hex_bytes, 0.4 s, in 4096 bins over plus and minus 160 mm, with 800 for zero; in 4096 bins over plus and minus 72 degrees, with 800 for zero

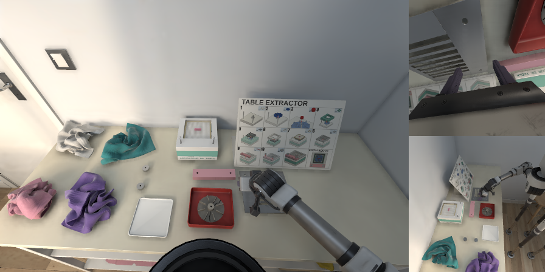R 177 642 364, 0 87 50, -100 0 1, 70. Base. Head 2 46. Camera 680, 0 72 70, 100 0 0

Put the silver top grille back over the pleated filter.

8987FC8DB8008008005D0800800800800800
